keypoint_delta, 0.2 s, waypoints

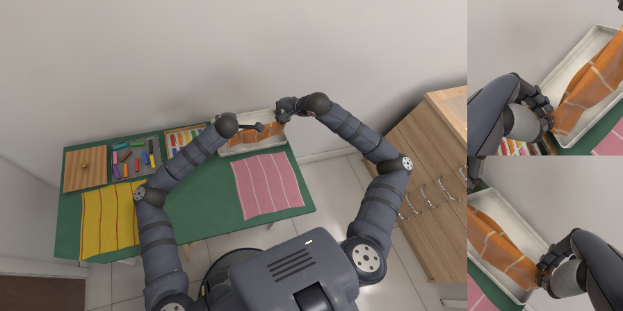R 207 753 561, 1 100 0, -47 1 88, 3, tips 15 38 124, 21 55 126, 4 57 125, -13 50 121, -28 52 109. L 16 781 515, 0 100 0, 0 0 -100, 1, tips 16 -42 122, 21 -58 124, 4 -58 124, -12 -55 122, -28 -56 109. Base. Camera 924, 3 88 47, 100 -3 0

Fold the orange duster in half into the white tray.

R502499502497500504501500496t500501500i500498499r500501500l500500500 L498500501500500504500500495t500493498i500506498m500502499r500500500l500500500 B500500500
